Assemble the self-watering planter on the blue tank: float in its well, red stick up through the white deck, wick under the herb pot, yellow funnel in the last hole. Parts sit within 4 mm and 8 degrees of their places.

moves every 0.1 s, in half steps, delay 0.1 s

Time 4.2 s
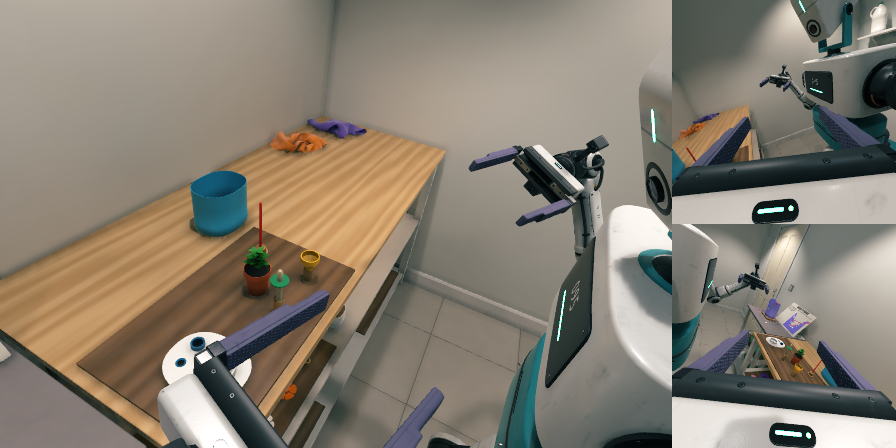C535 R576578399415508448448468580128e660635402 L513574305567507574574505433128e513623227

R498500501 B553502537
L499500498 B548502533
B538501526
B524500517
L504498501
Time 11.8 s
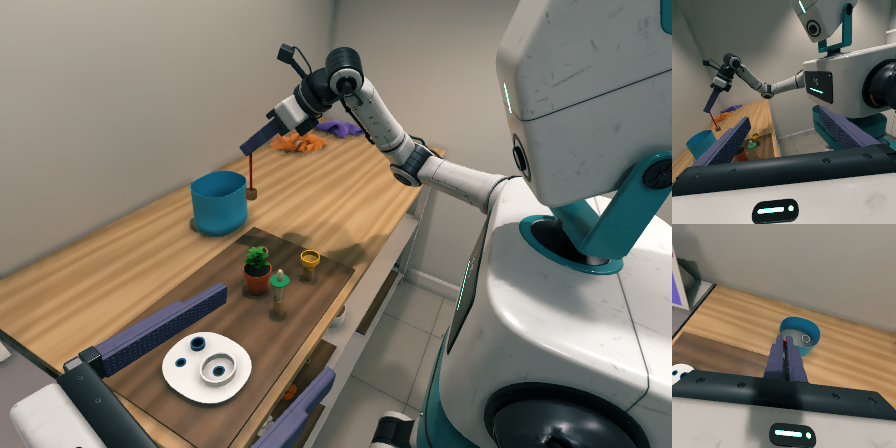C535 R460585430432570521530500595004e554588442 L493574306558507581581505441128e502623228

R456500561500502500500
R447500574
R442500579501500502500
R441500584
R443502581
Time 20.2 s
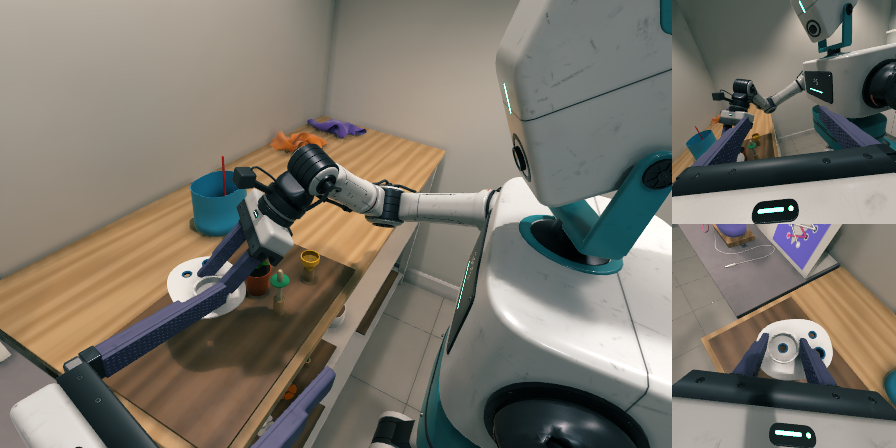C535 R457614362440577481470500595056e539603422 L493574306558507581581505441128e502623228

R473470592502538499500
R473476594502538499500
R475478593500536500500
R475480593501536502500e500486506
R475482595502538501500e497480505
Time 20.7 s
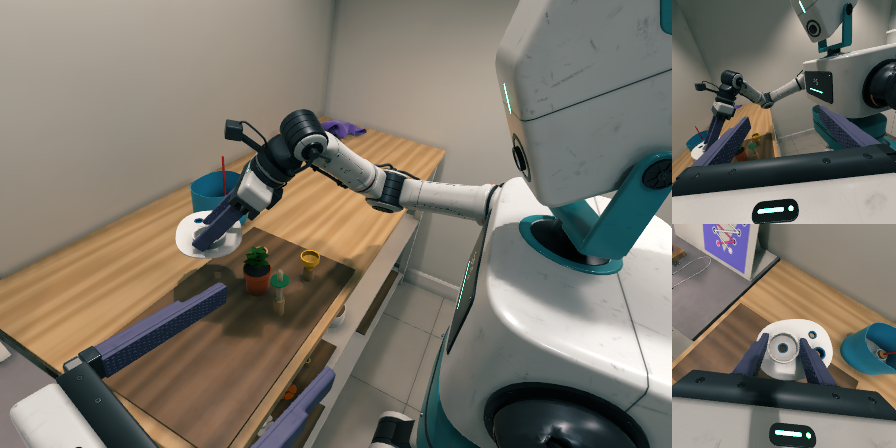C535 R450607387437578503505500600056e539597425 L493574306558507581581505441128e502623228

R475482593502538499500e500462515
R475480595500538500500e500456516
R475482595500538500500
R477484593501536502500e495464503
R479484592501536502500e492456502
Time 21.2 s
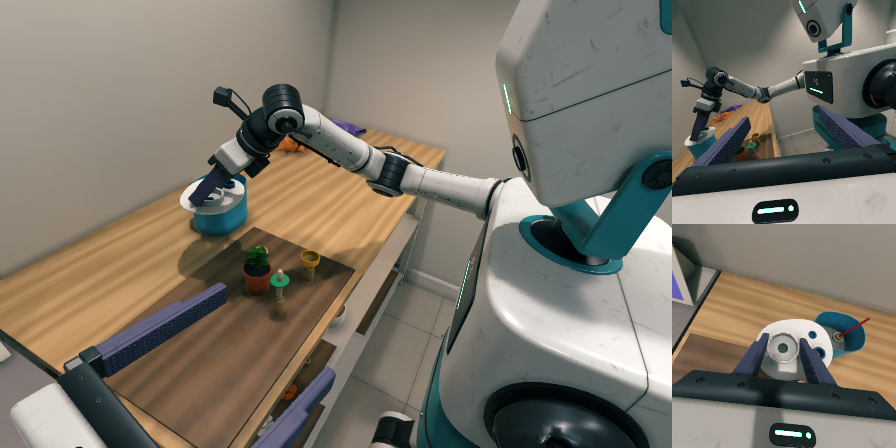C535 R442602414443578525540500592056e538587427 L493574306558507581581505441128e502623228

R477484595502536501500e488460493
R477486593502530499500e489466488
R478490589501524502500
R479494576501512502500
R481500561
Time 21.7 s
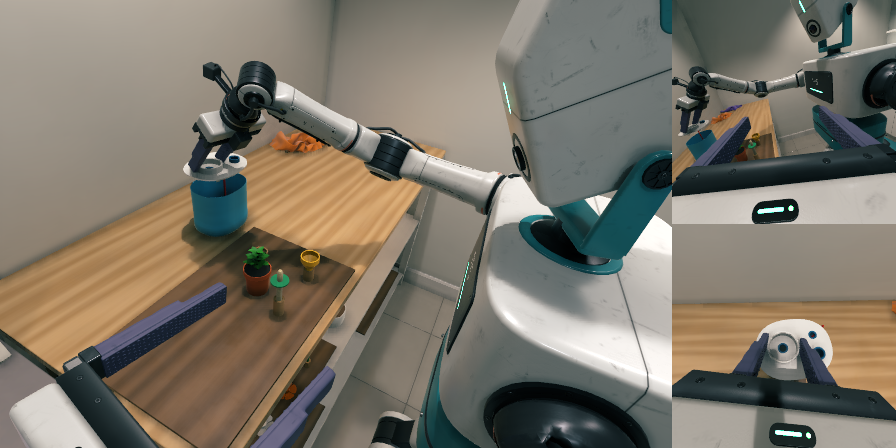C535 R436599440452578540565500576056e536577425 L493574306558507581581505441128e502623228

R487506537
R493512514
R499510502
hold
R499500498500500500500
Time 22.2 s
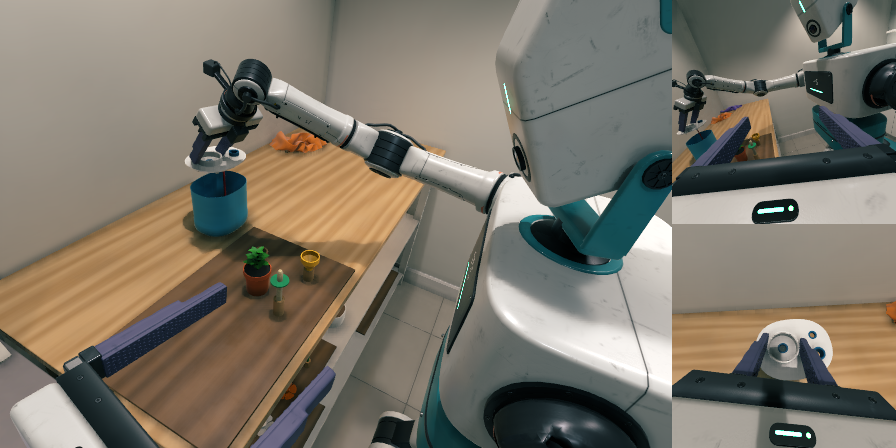C535 R434600447452578541564500576056e536577425 L493574306558507581581505441128e502623228

hold
hold
hold
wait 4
R502508499500502500500
R502514501499504498500
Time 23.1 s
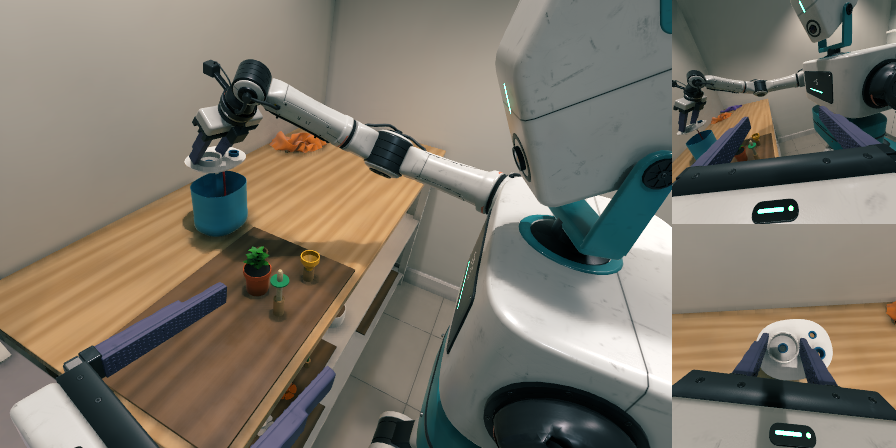C535 R434601446452578541565500576056e536578425 L493574306558507581581505441128e502623228

R503518503
R501520502
R500524500
R500530500
R501538502
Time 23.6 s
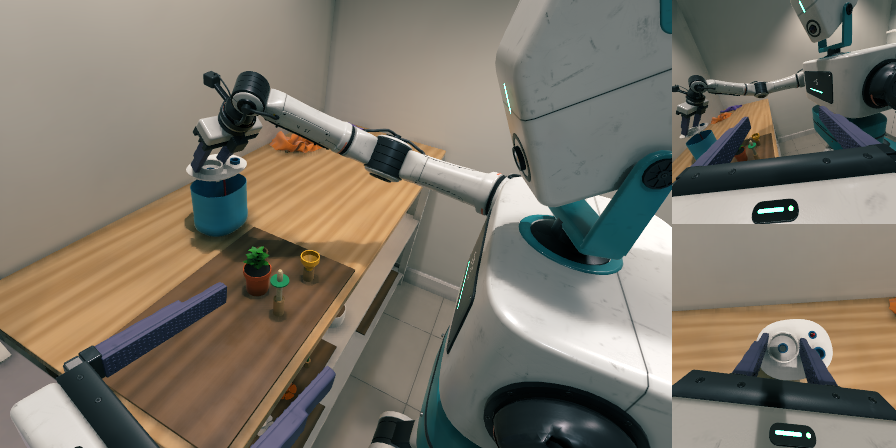C535 R434606447453578541566500575056e536580425 L493574306558507581581505441128e502623228

R501542502
R500536500
R500524500
R501516498
R501514498
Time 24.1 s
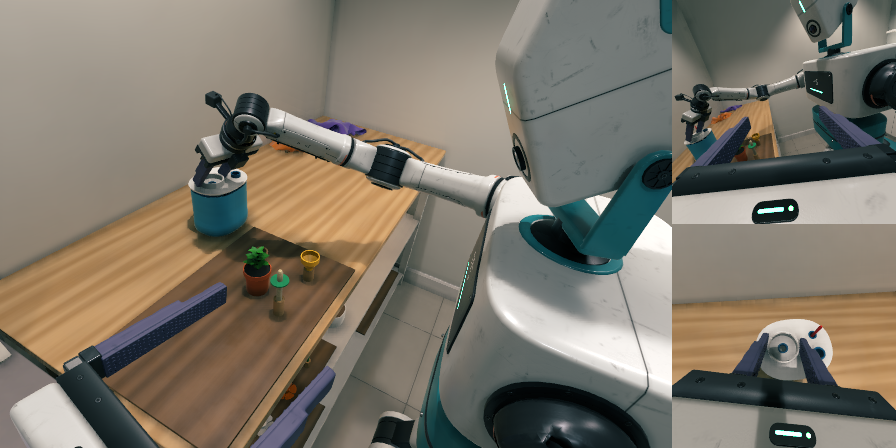C535 R435616447453578541566500575056e538586427 L493574306558507581581505441128e502623228

hold
R500502500
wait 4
R501502502
hold
hold
R501504502498500501513
hold
hold
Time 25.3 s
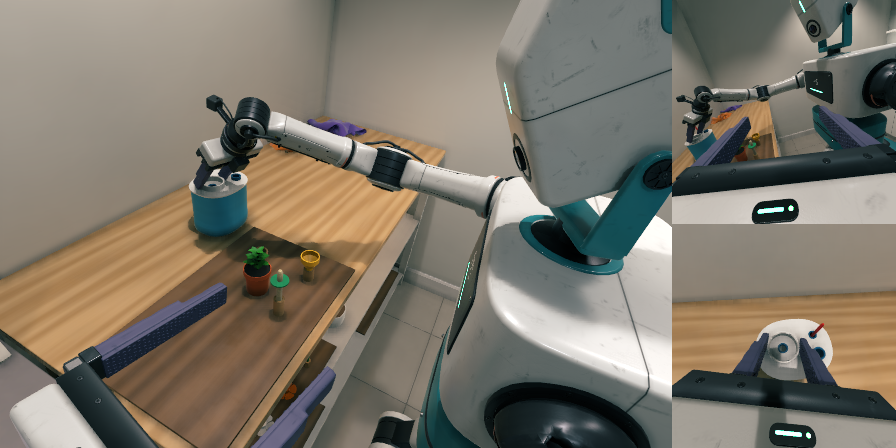C535 R435617447453578541566500575056e538586427 L493574306558507581581505441128e502623228

hold
hold
hold
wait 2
R507490494
R515476486
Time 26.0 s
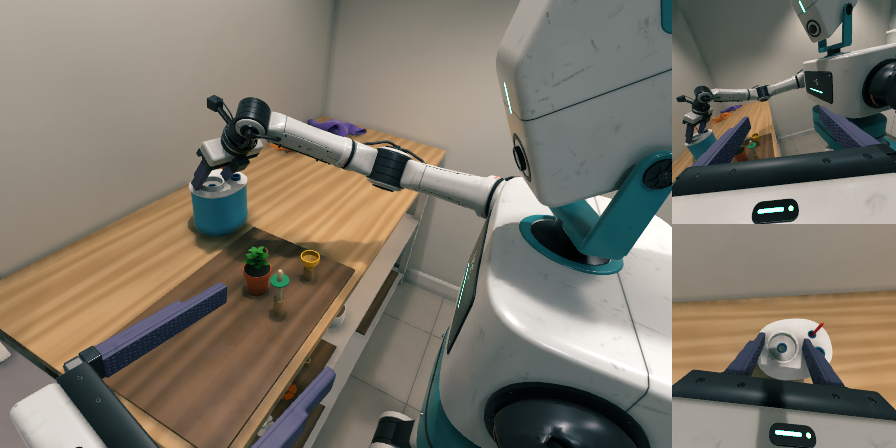C535 R435617446453578541566500575069e538586428 L493574306558507581581505441128e502623228

R529462470
R544460453500498500497
R553466443500488500500
R556476431500478500500
R559486427501470502500e537526530
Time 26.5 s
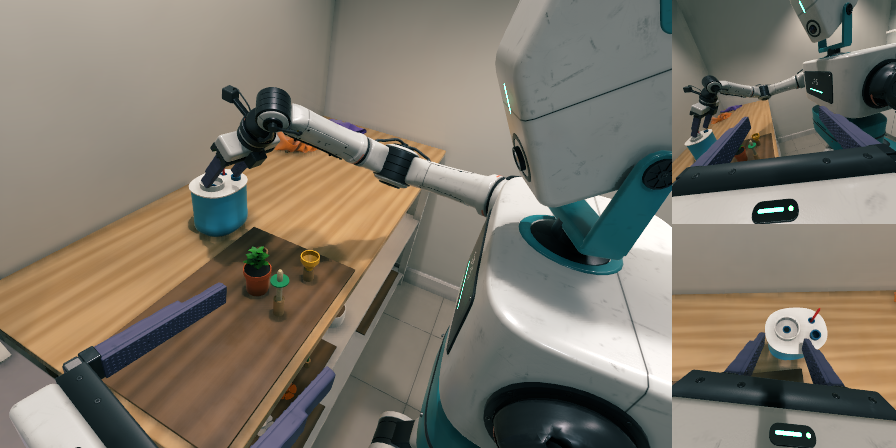C535 R447607433448577537559500581067e545588434 L493574306558507581581505441128e502623228

R559490425501464502491
R559494425500462500500
R558494423500464500496
R558496423501464502500
R558496423499462502497
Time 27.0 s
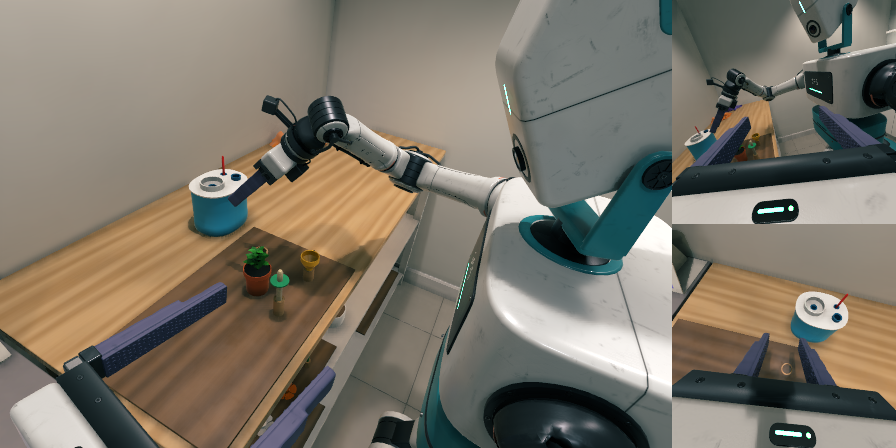C535 R462605414437575520531500595054e554593441 L493574306558507581581505441128e502623228

R560496422499462502500
R560494420501462502496
R560496420501462502500
R560498420501464502496
R558502423500466500500
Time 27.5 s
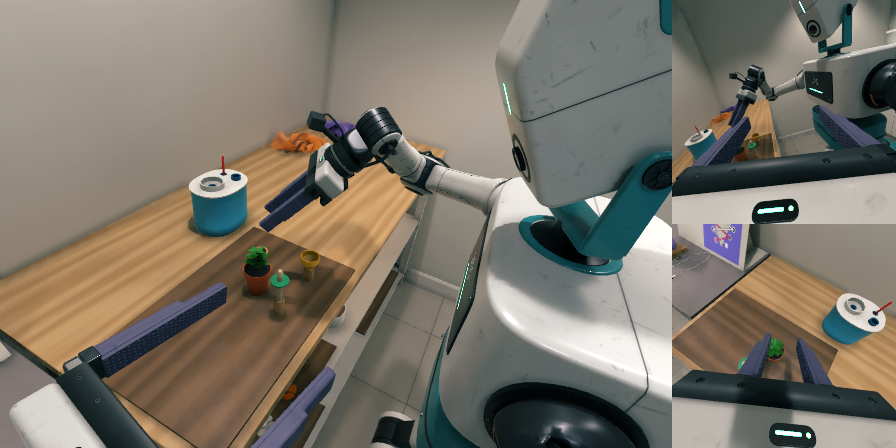C535 R481604391432573496493500600043e563596445 L493574306558507581581505441128e502623228

R553506426498470501500
R542512439498482501500
R528518456
R510522475
R499522490
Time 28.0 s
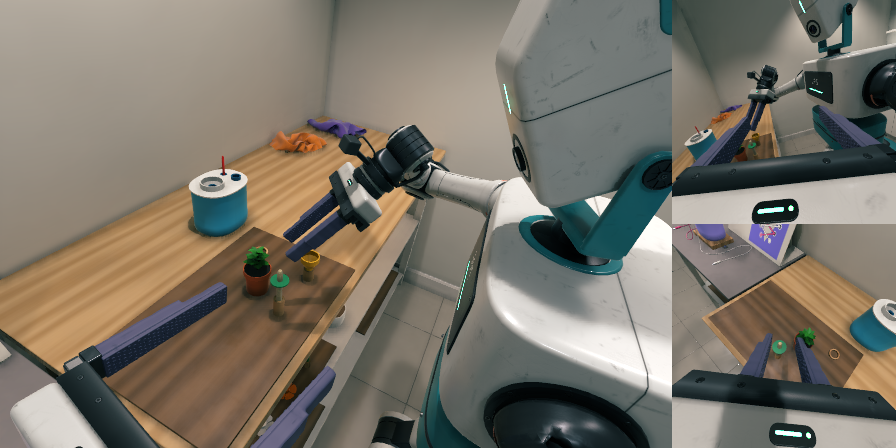C535 R490608377433573486480500598043e562599444 L493574306558507581581505441128e502623228

R497514497
hold
hold
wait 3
R498498501
hold
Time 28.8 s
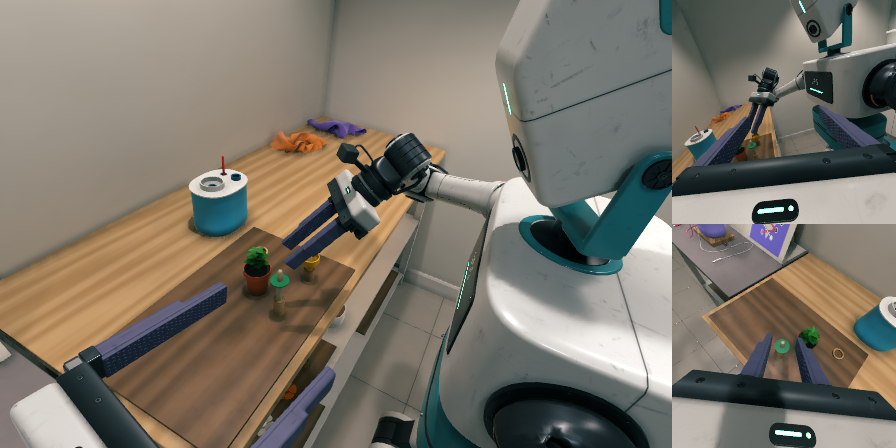C535 R490610376433573486480501598043e563600444 L493574306558507581581505441128e502623228

hold
hold
R496510499500500500496
R491522498500500500486
R487534499
R485542498502500501482
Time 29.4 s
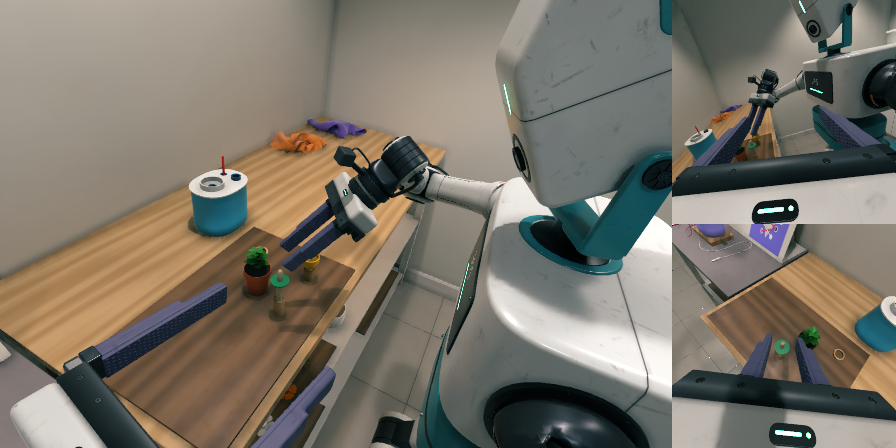C535 R488613376433573486480500598042e563603443 L493574306558507581581505441128e502623228

R485540498
R487532497
R491524498
R495518497
R498510499
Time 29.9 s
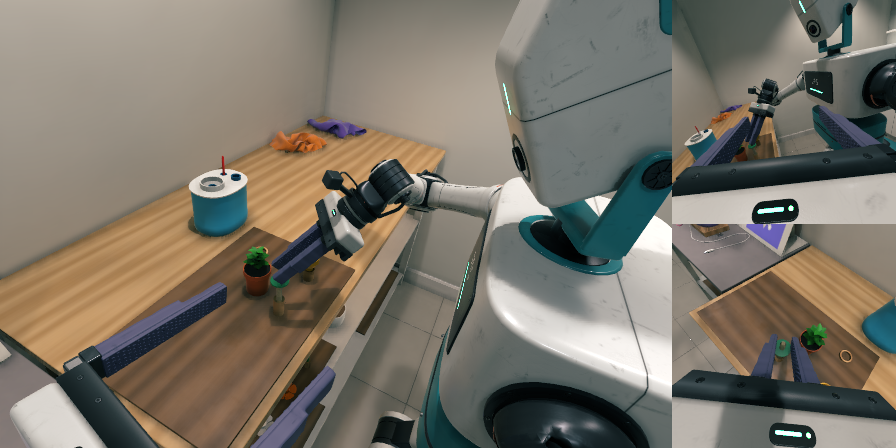C535 R485622375433573486480499598025e565607442 L493574306558507581581505441128e502623228

hold
hold
R500500500500500500474
hold
hold
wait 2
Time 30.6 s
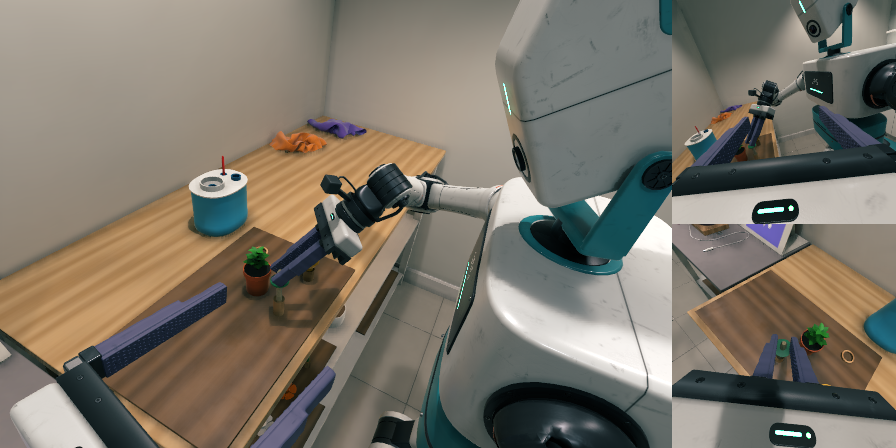C535 R485623375433573486480499598010e565608442 L493574306558507581581505441128e502623228

hold
hold
hold
R500486500
R498468501
R500444500
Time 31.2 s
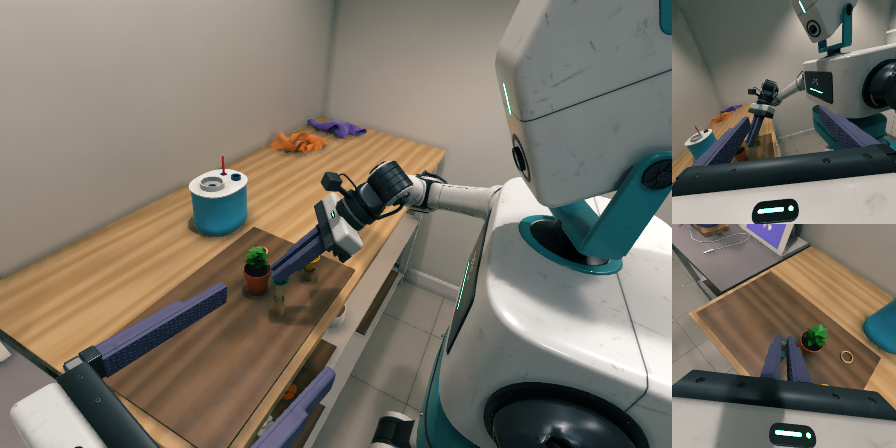C535 R485619375433573486479499598010e564606442 L493574306558507581581505441128e502623228

R499422502
R494410508
R486406518
R474412536
R462424551500502500500
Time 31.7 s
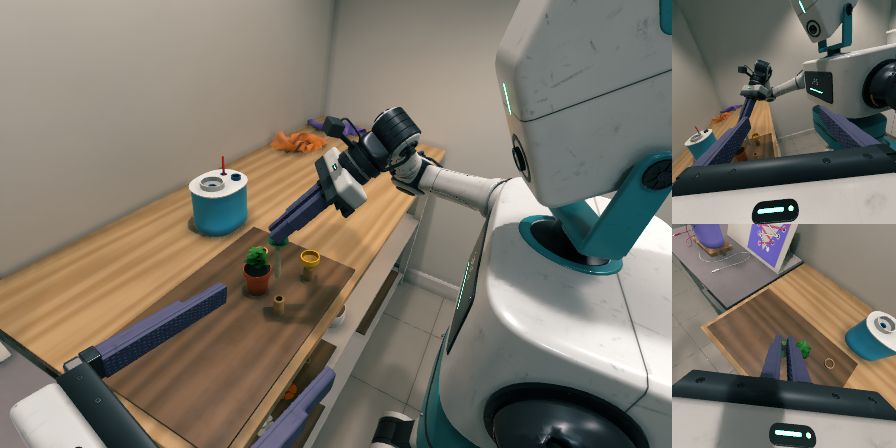C535 R482596380433573486479499598010e555592442 L493574306558507581581505441128e502623228

R451442567498510501500
R446456576499516502500
R441470582501518502500
R439478584502520501500
R440488586501520502500
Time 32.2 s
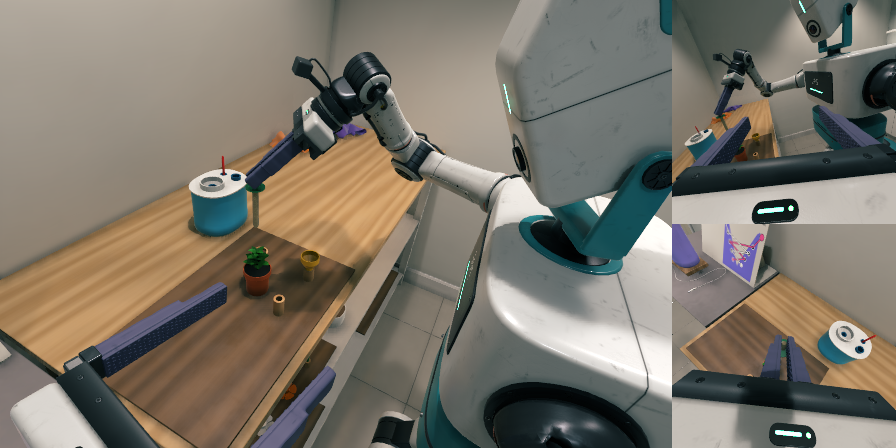C535 R466584401432573495493500600010e554585442 L493574306558507581581505441128e502623228

R440492586501520502500
R440496586501520502500
R437496585501520502500
R438500587502518501500
R440502586502518501500
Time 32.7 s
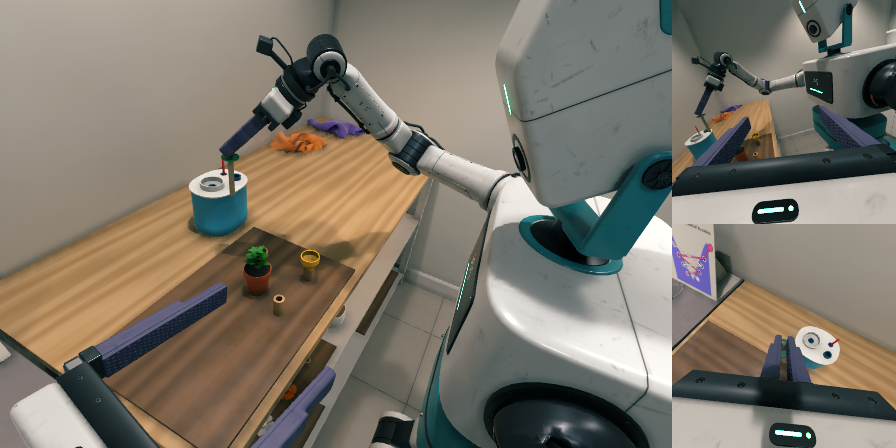C535 R451583422432573506509501600010e552581441 L493574306558507581581505441128e502623228

R439508584501518502500
R441514582501516502500
R452524569
R463530549
R479532528
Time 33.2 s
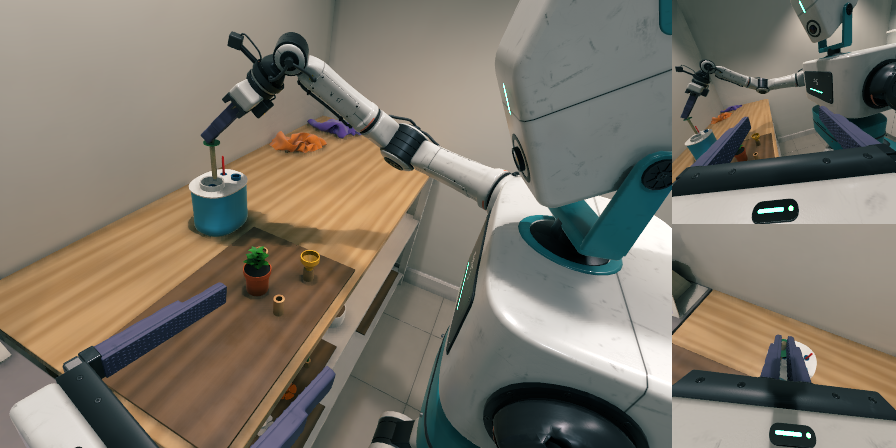C535 R436588444433573513521501598010e545577436 L493574306558507581581505441128e502623228

R490528511
hold
R500504500
hold
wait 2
R499502498
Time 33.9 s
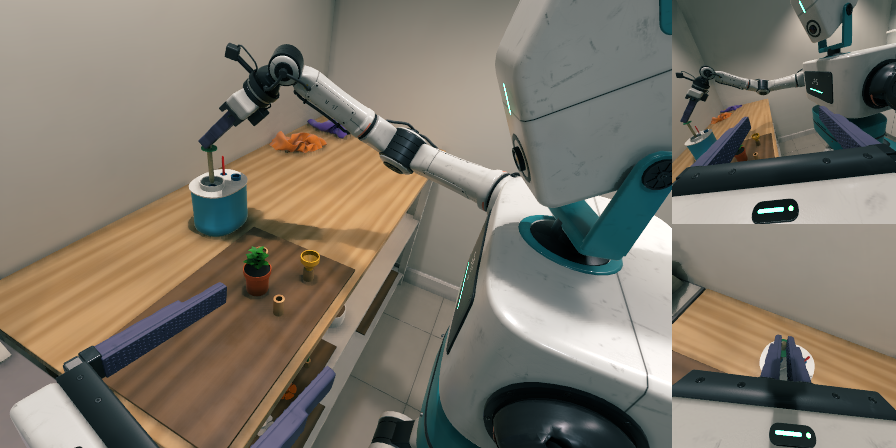C535 R434591446433573514521500598010e545579436 L493574306558507581581505441128e502623228

R501504498
R501508498
R499510498
R499508498
R500508500
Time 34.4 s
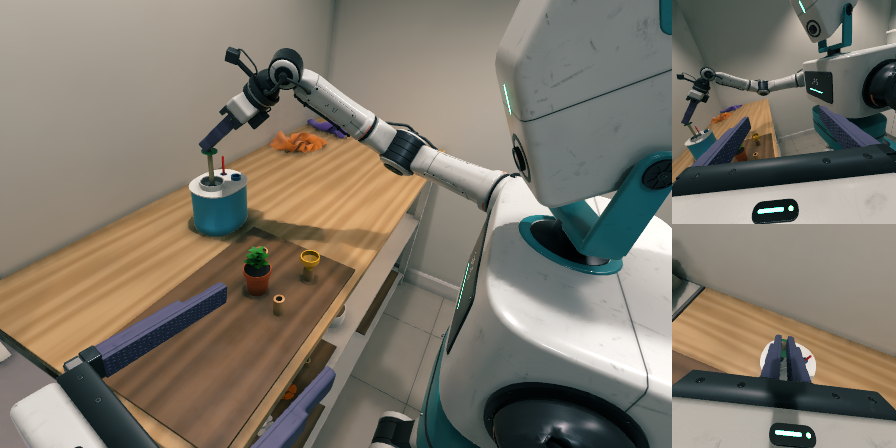C535 R434593445433573514521500598010e546580436 L493574306558507581581505441128e502623228

R501508502
R500510500
R500508500
hold
hold
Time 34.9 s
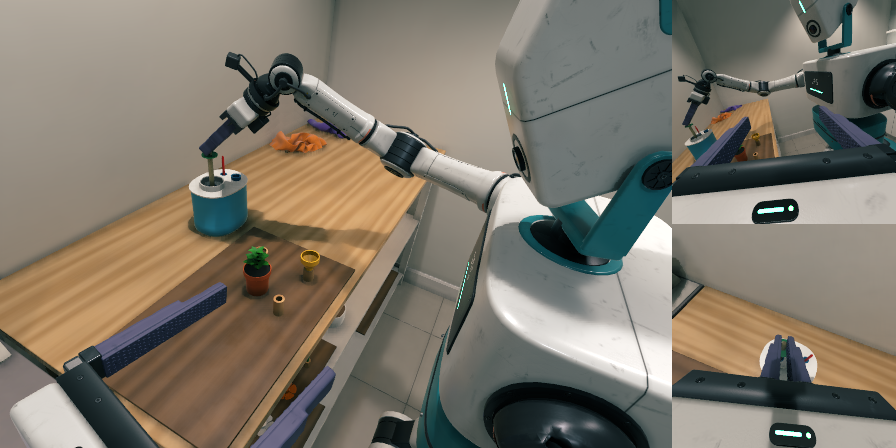C535 R434595445433573514521500598010e546581437 L493574306558507581581505441128e502623228

hold
R500514500
R500532500
R500556500
R500570500
R500564500
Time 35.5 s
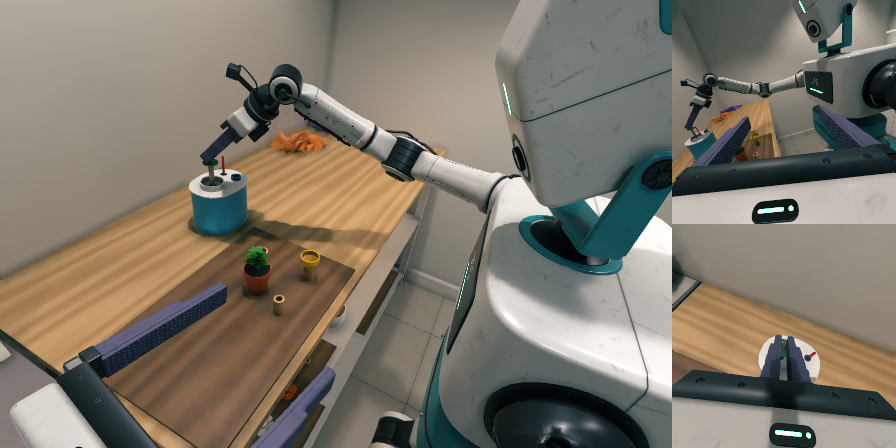C535 R434605445433573514521500598010e549588438 L493574306558507581581505441128e502623228

R500550500
R500536500
R500524500500500500512
R500510500
R500504500
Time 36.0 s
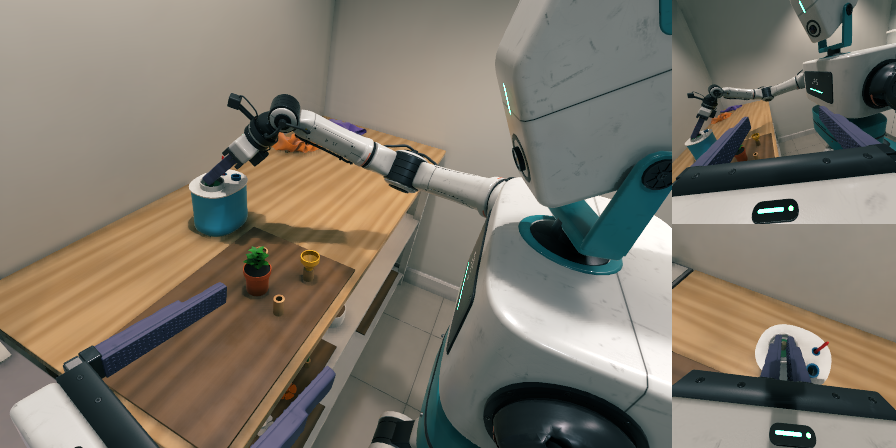C535 R434615445433573514521500598010e550592438 L493574306558507581581505441128e502623228

hold
hold
hold
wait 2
R510490497e504506501
R523478494
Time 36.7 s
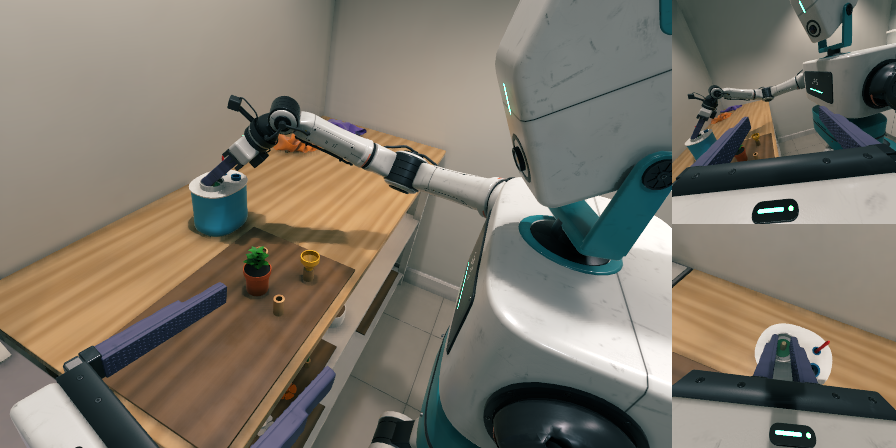C535 R434616445433573514521500598022e550592438 L493574306558507581581505441128e502623228

R536468486
R547464475500500500508
R558472454500496500500
R565484433500492500524
R566496421500488500500
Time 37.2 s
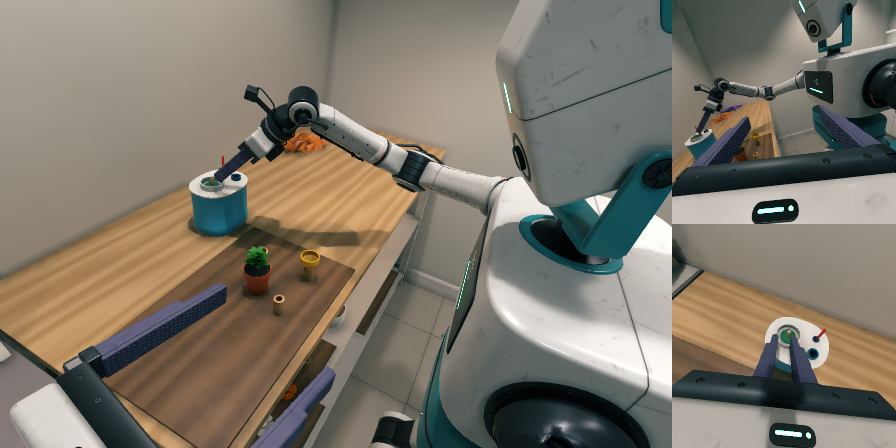C535 R447607437432572513519500598025e559594444 L493574306558507581581505441128e502623228

R564502415499484498525
R564506413499482498500
R561508411500480500515
R561510410498480501500
R561512411498482499511
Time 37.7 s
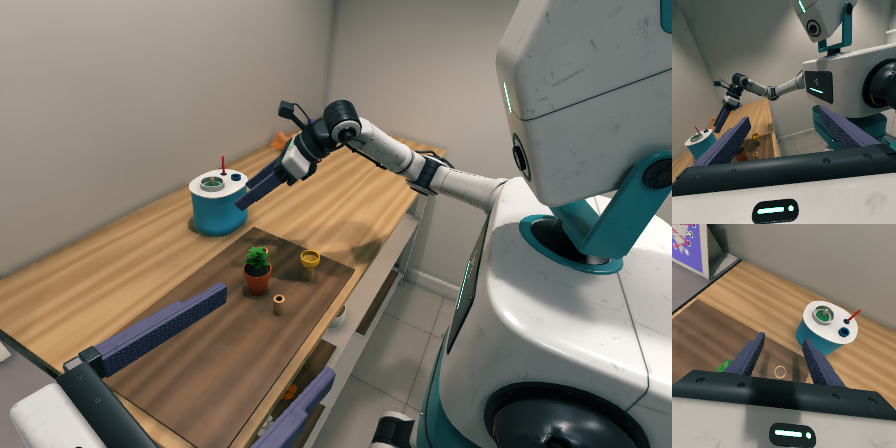C535 R465608413430571503503499600076e568598447 L493574306558507581581505441128e502623228

R558514414499484498500
R551518418499486498500
R538524434
R523528453
R508526475500498500500
